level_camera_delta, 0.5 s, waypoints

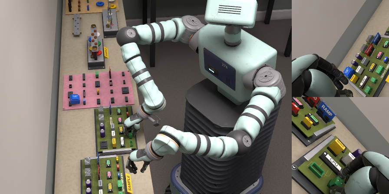R -63 1326 1228, -4 100 -2, -99 -5 -11, 2, tips 12 30 103, 14 50 104, 5 38 53. L -23 1135 893, 0 100 0, 99 0 -14, 10, tips 13 -28 105, 18 -51 105, 4 -51 106. Base. Camera 2160, 0 67 74, 100 0 0

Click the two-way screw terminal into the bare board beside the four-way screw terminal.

R498500500501500499498t500504499i501496499m500500500 L498500499500500500499t500500500i500500501m500500500 B500500500
